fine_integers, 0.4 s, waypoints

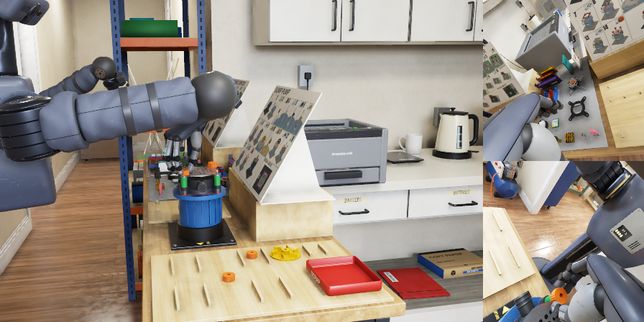R 424 -105 194, -4 1 -100, -99 -16 4, 18, tips 16 30 124, 24 63 125, 6 64 125, -10 43 56, -22 42 51. L 472 304 240, 0 0 -100, -100 0 0, 96, tips 15 12 123, 21 -106 124, 4 -106 125, -13 -107 122, -28 -104 102. Base. Camera -62 -1149 446, 52 83 -20, 85 -53 -1
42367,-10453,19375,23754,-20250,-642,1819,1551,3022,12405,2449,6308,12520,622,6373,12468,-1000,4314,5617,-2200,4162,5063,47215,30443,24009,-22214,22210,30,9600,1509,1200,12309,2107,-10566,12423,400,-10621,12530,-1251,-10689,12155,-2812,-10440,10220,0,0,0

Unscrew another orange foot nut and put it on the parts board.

42259,-10370,19468,29864,-8407,-135,374,1445,4207,12050,2320,5749,12372,614,5872,12314,-1022,4256,5598,-2171,4162,5055,47130,30507,23985,-22217,22216,10,9600,1510,1197,12310,2107,-10566,12423,400,-10620,12530,-1251,-10689,12155,-2812,-10440,10220,32,15,0
